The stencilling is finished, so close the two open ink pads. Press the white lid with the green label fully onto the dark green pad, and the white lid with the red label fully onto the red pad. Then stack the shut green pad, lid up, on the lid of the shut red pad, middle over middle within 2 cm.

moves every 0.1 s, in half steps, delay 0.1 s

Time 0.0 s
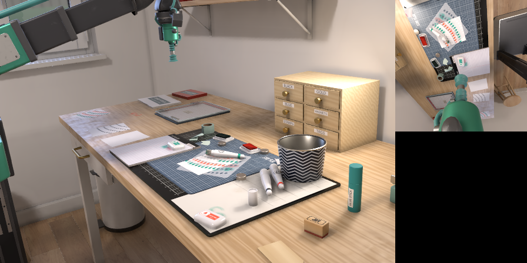C517 R482531514500600500413500451040e460490505

hold
R499506504
R497518510
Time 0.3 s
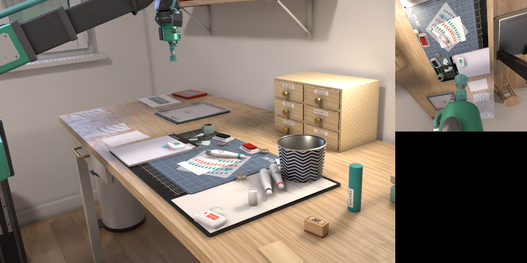C517 R482531514500600500413500451040e460490505

R493538521
R489560535
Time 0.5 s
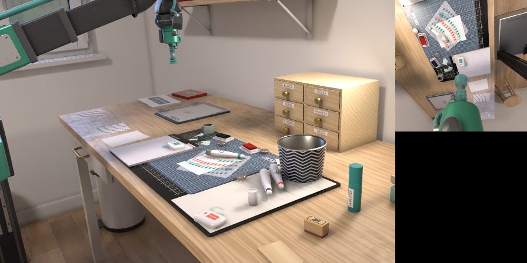C517 R482534515500600500413500451040e459491506

R486578547
R485590552
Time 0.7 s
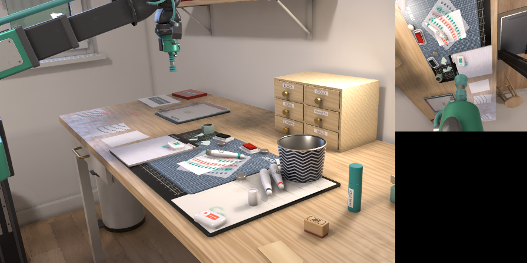C517 R480541519500600500413500451040e458497509

R485592552
R485592551
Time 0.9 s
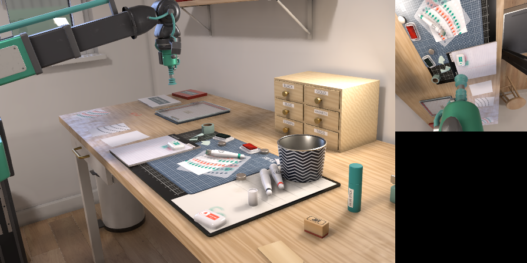C517 R479551525500600500413500451040e457505514

R487582541
R490572531
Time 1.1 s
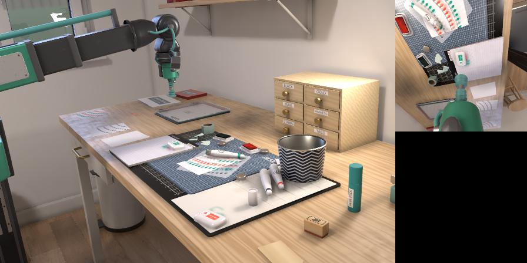C517 R477560530500600500413500451040e455513518

R494552517
R497536508
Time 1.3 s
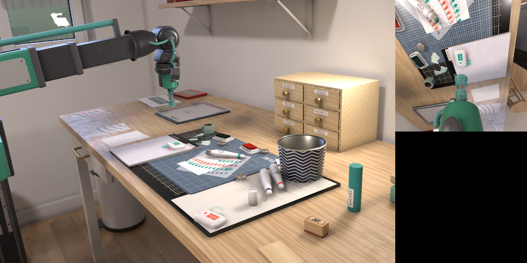C517 R476568533500600500413500451040e454520521

R500516500
hold
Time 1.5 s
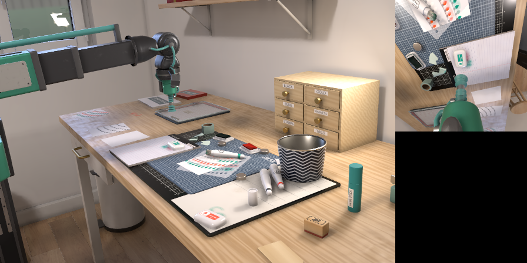C517 R476571533500600500413500451040e454523522

hold
R500502500
R500512500
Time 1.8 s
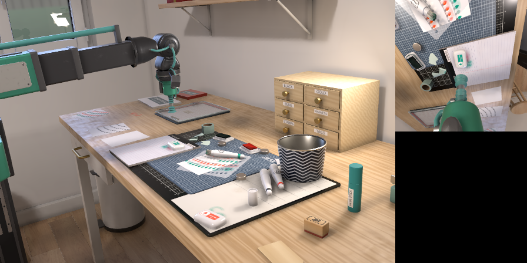C517 R476571533500600500413500451040e454524522

R500526502
R499548504
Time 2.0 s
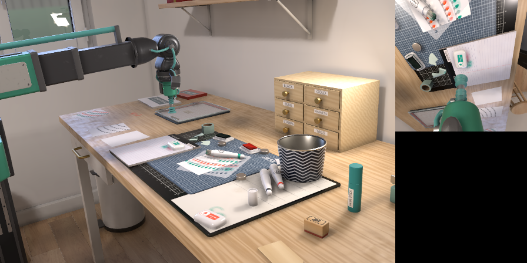C517 R476572533500600500413500451040e454525522

R499570504
R499582504
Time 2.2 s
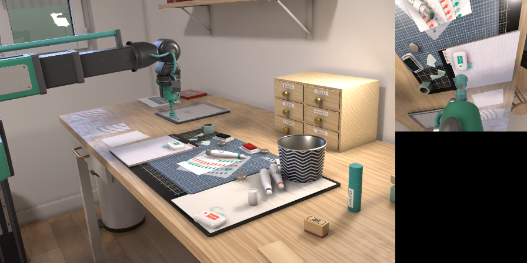C517 R476576534500600500413500451040e454529522

R501578504
R501564504
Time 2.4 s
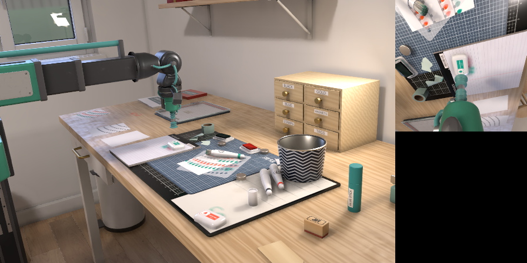C517 R476585534500600500413500451040e454536523

R500548502
R500530500
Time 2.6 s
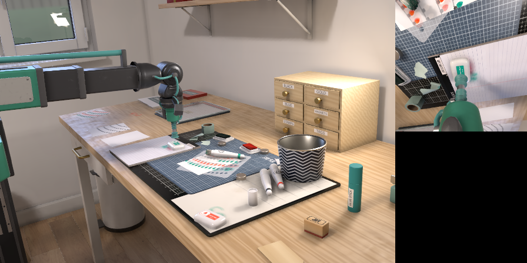C517 R476592534500600500413500451040e454542523

R500518500
R500510500
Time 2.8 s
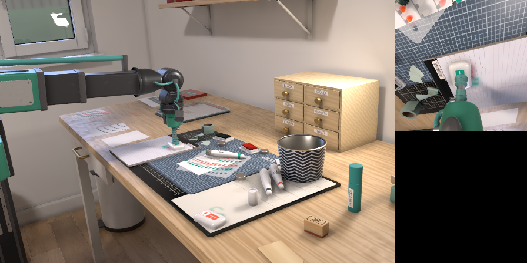C517 R476596534500600500413500451040e454545523

hold
hold
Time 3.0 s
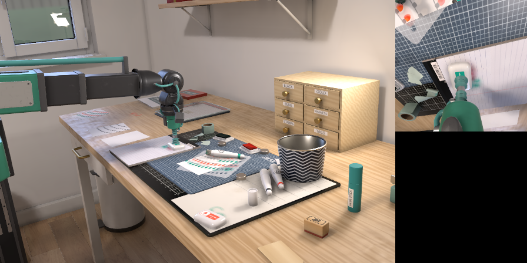C517 R476597535500600500413500451040e454546523

R500502500500500500460
hold
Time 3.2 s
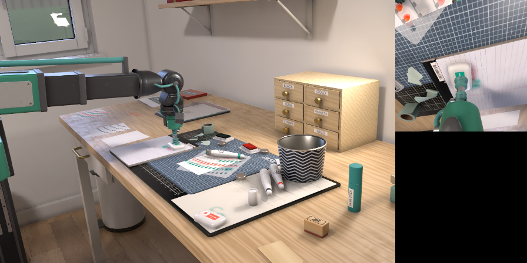C517 R476597535500600500413500451040e454546523

hold
hold
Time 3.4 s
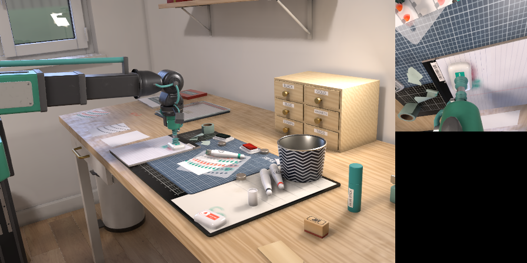C517 R476597535500600500413500451040e454546523

hold
hold
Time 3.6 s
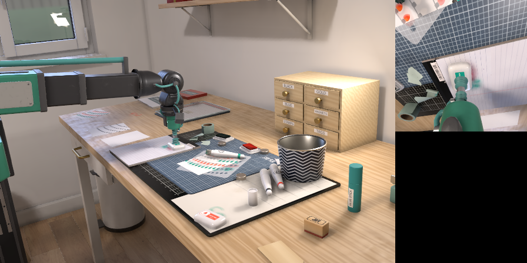C517 R476597535500600500413500451000e454546523

hold
hold
R500492500
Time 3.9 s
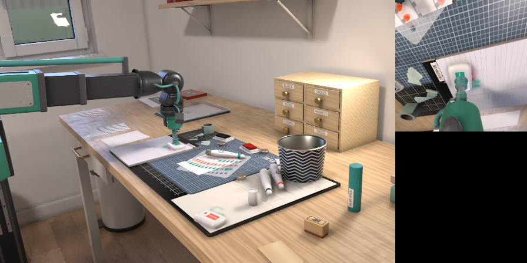C517 R476597535500600500413500451000e454546523

R500478500
R504452503500496500500
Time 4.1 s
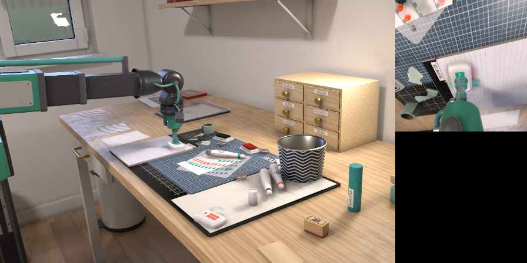C517 R476596535500600500413500451000e454546523

R511432506500492500500
R539424513500484500500
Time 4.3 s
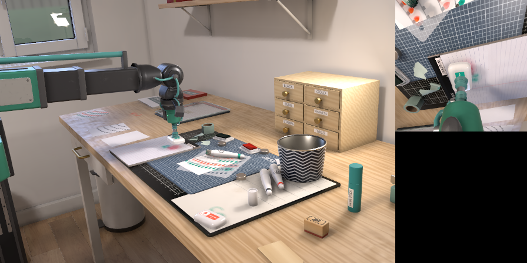C517 R477590535500600500414500449000e455542523

R566430523500476500500
R591450532500470500500
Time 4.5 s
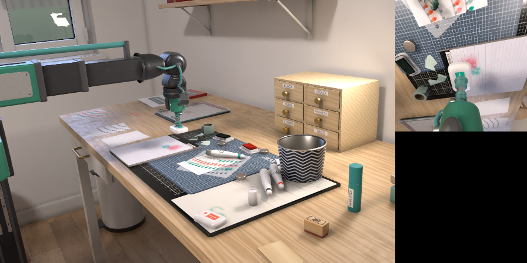C517 R482582536500600500417500444000e457535524

R602468538500468500500
R604480538500472500500
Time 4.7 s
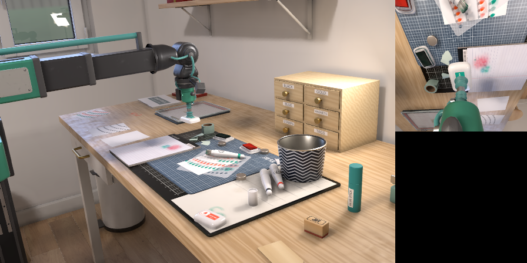C517 R491578540500600500424500435000e466530528

R598484535500478500500
R583496529
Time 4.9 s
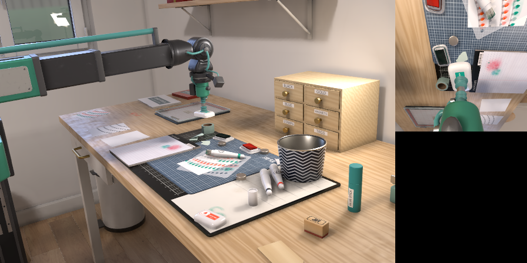C517 R502576544500600500431500428000e477528532

R564510523
R535520513
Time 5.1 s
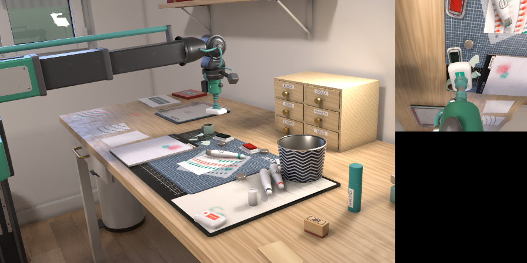C517 R511576547500600500433500425000e487527536

R511520506
R498512500
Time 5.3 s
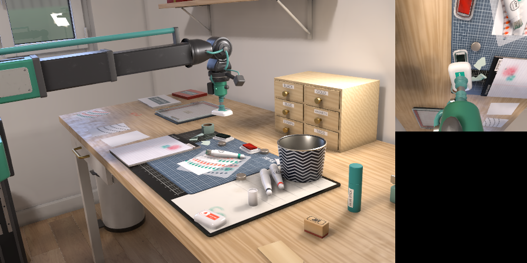C517 R514578548500600500433500425000e491529537

R498504500
hold
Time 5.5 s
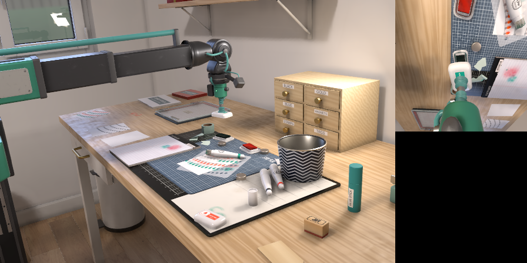C517 R513579548500600500433500426000e491531537

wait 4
R500510500
R500524500
